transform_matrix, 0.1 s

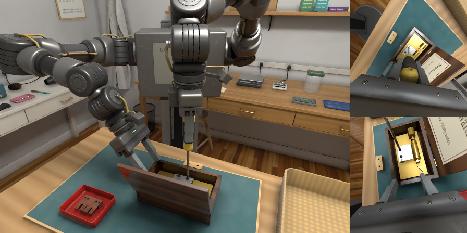R 523 -88 82, 21 54 -82, 93 -37 0, 59. L 554 16 208, 0 0 -100, 100 5 0, 32. Camera 1002 -7 488, -88 -2 -47, -1 100 -1
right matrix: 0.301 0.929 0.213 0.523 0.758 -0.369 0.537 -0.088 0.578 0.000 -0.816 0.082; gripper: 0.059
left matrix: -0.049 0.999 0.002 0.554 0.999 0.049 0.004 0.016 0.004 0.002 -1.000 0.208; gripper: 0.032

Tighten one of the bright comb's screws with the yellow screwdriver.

right matrix: 0.304 0.929 0.209 0.524 0.761 -0.369 0.534 -0.088 0.574 -0.004 -0.819 0.078; gripper: 0.060
left matrix: 0.462 0.887 0.003 0.554 0.887 -0.462 0.003 0.016 0.004 0.001 -1.000 0.204; gripper: 0.000
